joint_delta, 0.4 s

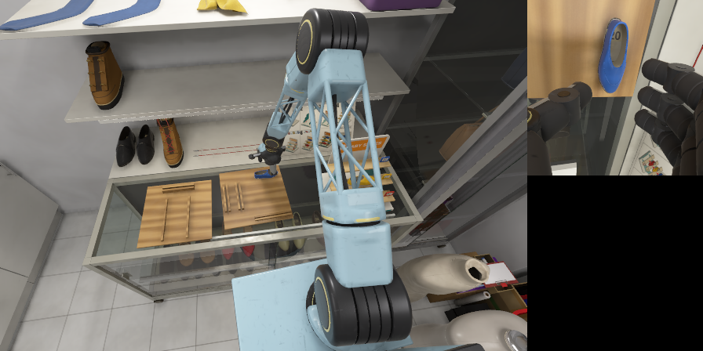R joints 7 53 10 109 -65 7 57, 747 10 1040, 27 2 -96, 96 8 27, 47, tips 0 -36 176, 30 35 178, 0 34 178, -30 34 178. Torso joints 818. Base. Head -12 53. Camera 12 186 1961, 59 -12 -80, -20 -98 0

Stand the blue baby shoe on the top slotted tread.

R540543582435540579434501t500500500i500500500m500500500r500500500 T499 B500500500
